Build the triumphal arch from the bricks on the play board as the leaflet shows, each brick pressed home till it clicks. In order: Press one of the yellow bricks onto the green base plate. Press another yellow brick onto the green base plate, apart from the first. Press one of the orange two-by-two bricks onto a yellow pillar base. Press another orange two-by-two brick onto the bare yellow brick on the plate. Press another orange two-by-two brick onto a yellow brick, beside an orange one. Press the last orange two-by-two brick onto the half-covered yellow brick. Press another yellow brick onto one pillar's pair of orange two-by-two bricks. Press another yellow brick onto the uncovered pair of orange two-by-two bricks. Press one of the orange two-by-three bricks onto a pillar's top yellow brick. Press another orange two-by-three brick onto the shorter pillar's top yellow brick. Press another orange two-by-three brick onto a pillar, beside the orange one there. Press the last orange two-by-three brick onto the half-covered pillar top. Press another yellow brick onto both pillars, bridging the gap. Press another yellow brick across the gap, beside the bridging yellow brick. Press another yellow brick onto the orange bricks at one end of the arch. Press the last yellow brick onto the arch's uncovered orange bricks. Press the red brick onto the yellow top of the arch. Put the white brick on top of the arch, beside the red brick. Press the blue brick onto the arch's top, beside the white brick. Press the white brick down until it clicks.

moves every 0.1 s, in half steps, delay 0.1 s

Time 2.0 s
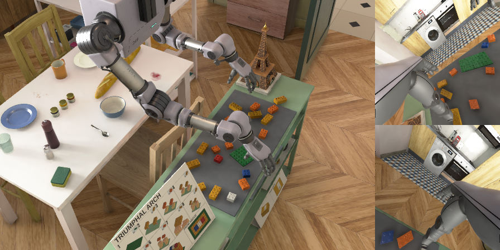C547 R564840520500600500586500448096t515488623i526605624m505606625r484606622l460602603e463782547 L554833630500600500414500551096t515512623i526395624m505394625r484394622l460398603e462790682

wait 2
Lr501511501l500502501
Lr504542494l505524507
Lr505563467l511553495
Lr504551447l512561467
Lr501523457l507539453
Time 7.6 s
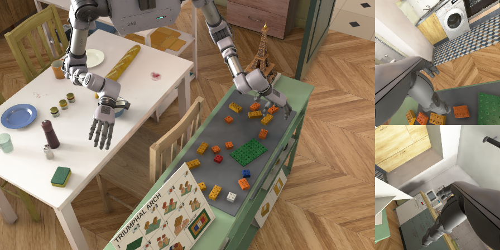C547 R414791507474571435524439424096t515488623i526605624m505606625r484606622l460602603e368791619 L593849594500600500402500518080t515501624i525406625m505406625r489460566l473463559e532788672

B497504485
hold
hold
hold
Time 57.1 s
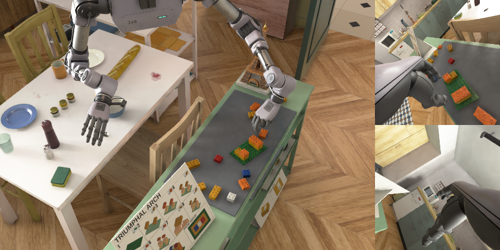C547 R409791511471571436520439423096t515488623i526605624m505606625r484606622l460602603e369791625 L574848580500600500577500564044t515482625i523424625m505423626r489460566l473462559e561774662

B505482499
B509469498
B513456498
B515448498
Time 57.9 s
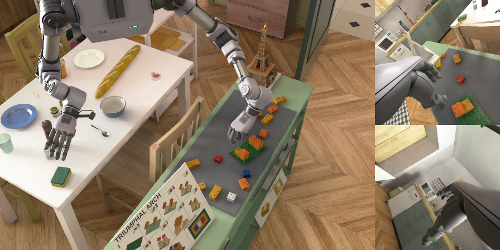C547 R376791493470571436519439423096t515488623i526605624m505606625r484606622l460602603e341791609 L543849561500600500578500563044t515482625i523424625m505423626r489460566l473462559e534774644

B514449497
B512457498
B509469498
B505482499
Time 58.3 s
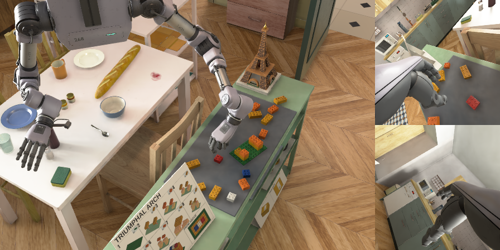C547 R356791483469571437519439423096t515488623i526605624m505606625r484606622l460602603e321791598 L524849549500600500578500562044t515482625i523424625m505423626r489460566l473462559e514774632

hold
hold
hold
hold
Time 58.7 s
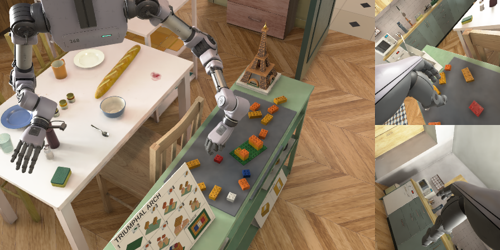C547 R355791482469571437518439423096t515488623i526605624m505606625r484606622l460602603e317791596 L522848548500600500578500562044t515482625i523424625m505423626r489460566l473462559e510774629

hold
hold
hold
R500506500e500506500 L500506500e500506500
R500520500e500520500 L500520500e500520500
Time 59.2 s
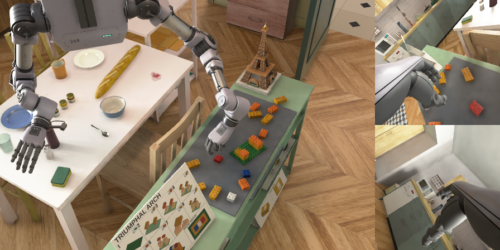C547 R354791482469571437518439423096t515488623i526605624m505606625r484606622l460602603e317791596 L522849548500600500578500562044t515482625i523424625m505423626r489460566l473462559e510774629

R500536500e500536500 L500536500e499536499
R500550500e502544504 L500550500e497548497
R500554500e503544506 L500554500e496550496
R500550500e502544504 L500550500e497546497
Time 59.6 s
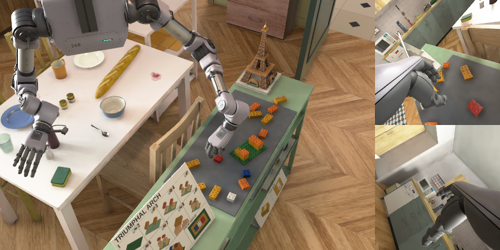C547 R354798481469571437518439423096t515488623i526605624m505606625r484606622l460602603e318798597 L522856548500600500578500562044t515482625i523424625m505423626r489460566l473462559e510781629

R500544500e500544500 L500544500e500544500
R500542500e500544500 L500542500e501542501
R500540500e499542499 L500540500e501542501
R500538500e497542497 L499538501e503540503
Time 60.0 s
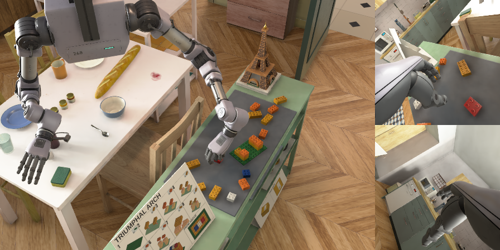C547 R354808481469571437518439423096t515488623i526605624m505606625r484606622l460602603e318807597 L522866548500600500578500562044t515482625i523424625m505423626r489460566l473462559e509791629

R500524500e496536493 L499522501e507528507
L500508500
L501500499
hold
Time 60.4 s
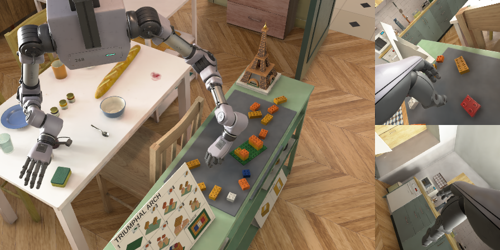C547 R354814482469571437518439423096t515488623i526605624m505606625r484606622l460602603e317814596 L521871548500600500578500562044t515482625i523424625m505423626r489460566l473462559e510797630

hold
hold
R500500500 L491502495500494500500t500502500i500498500m500498500
L481502491500488500500
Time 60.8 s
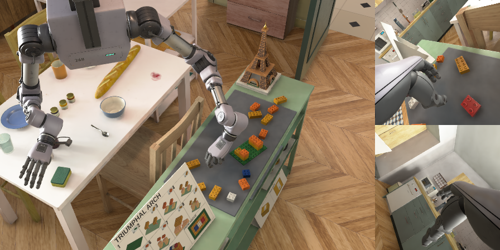C547 R354814481469571437518439423096t515488623i526605624m505606625r484606622l460602603e317814596 L522871548500600500578500562044t515482625i523424625m505423626r489460566l473462559e510797629

L467502485500480500500
L457502478500472500500
L447504474500466500500
L441504472500464500500
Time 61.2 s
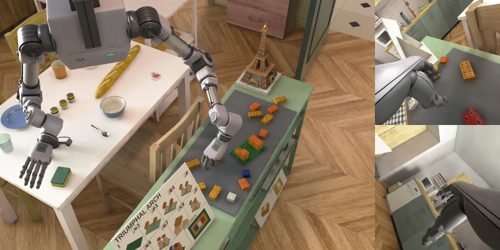C547 R354814481469571437518439423096t515488623i526605624m505606625r484606622l460602603e317814596 L516871545500600500569500572047t515484625i523422625m505421626r489460566l473462559e506800632

L441504472500462500500
L443504470499462499500
L443506470499462499500
L441508472500462500500
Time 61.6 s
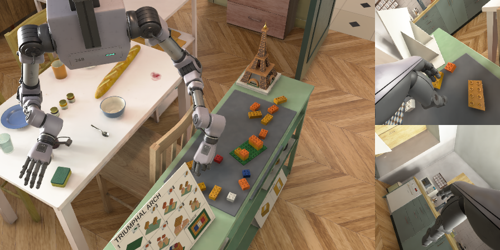C547 R354814481469571437518439423096t515488623i526605624m505606625r484606622l460602603e317814596 L503872538500600500547500588047t515484625i523422625m505421626r489460566l473462559e492808634

L441510472500462500500
L444512472500464500500
L450514474499468499500
L456518477499472499500
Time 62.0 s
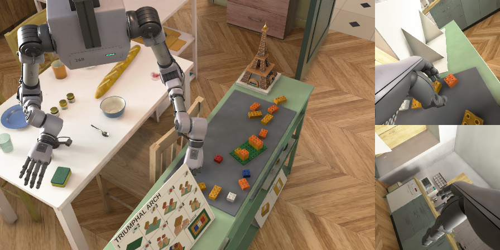C547 R354814481469571437518439423096t515488623i526605624m505606625r484606622l460602603e317814596 L490874532500600500517500598047t515484625i523422625m505421626r489460566l473462559e465817629

L467524485500478500500
L477526489500484500500
L491520495
L497512497
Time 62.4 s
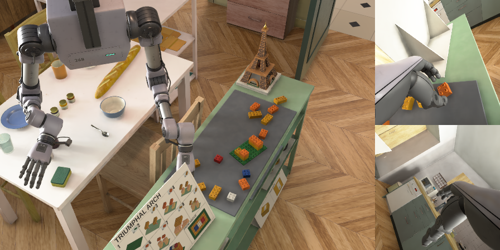C547 R354814481469571437518439423096t515488623i526605624m505606625r484606622l460602603e317814596 L484879529500600500503500600047t515484625i523422625m505421626r489460566l473462559e456818626

hold
hold
hold
L508504500500502500500t500496500i500503500m500504500
L514510500t500494500i500505500m500506500
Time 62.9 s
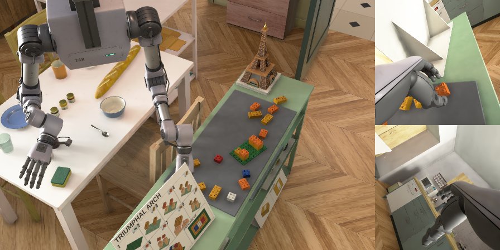C547 R354814481469571437518439423096t515488623i526605624m505606625r484606622l460602603e317814596 L483880528500600500503500600047t515484625i523422625m505421626r489460566l473462559e455818625

L511516500500502500500
L503518500t500495500i500505500m500506500
L497516500t500495500i500505500m500506500
L500512500m500506500
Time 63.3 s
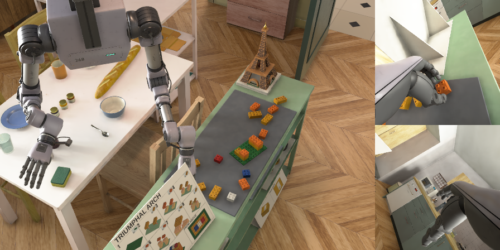C547 R354814481469571437518439423096t515488623i526605624m505606625r484606622l460602603e317814596 L485883528500600500504500600036t515478625i523427625m505428626r489460566l473462559e457818625

L500506500t500495500i500505500m500506500
L500504500t500500499i500505500m500501499
Lm500500499
Lt501489498i500503499m500506498
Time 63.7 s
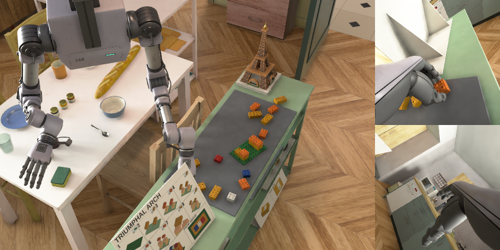C547 R354814481469571437518439423096t515488623i526605624m505606625r484606622l460602603e317814596 L485885528500600500504500600029t515477625i522433626m505432626r489460566l473462559e457819624

L500500503t502471491i499510496m500514495r500500497l500500498
L500496503t504458482i499518493m500521491
L500486500t505456479i498521492m500523489r500500497l500500497
L503476500t506458480r500500497
L513468507500504500500l500500498
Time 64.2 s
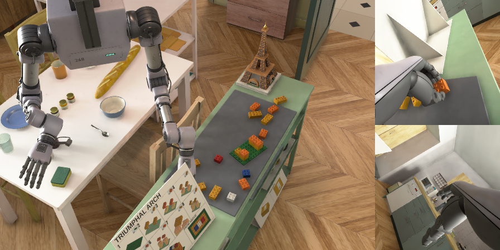C547 R354814481469571437518439423096t515488623i526605624m505606625r484606622l460602603e317814596 L485883528500600500504500600025t514473624i522433625m505433625r489460563l473462557e457819625

L527464518500510500500r500500497l500500498
L547466531500518500500r500500497l500500498
L565470542500522500500
L578474552500528500500r500499497l500499498
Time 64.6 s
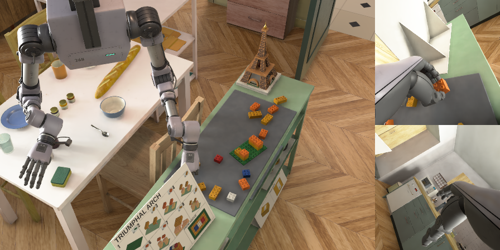C547 R354814481469571437518439423096t515488623i526605624m505606625r484606622l460602603e317814596 L490876532500600500511500599025t514473624i522433625m505433625r489460560l473462554e466817630

L583480555500530500500
L586484555500530500500
L588488556501530501500r500499499l500499498
L585492556501530501500
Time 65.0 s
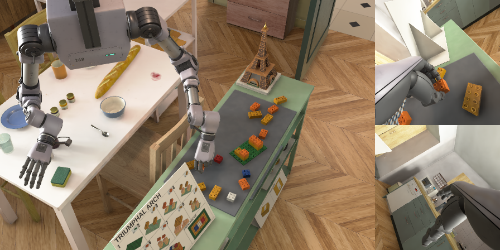C547 R354814481469571437518439423096t515488623i526605624m505606625r484606622l460602603e317814596 L508872543501600500532500595025t514473624i522433625m505433625r488459557l473461552e493805641

L585494556501530501500
L583496558500530500500
L586496557499530501500
L586498557500532503500
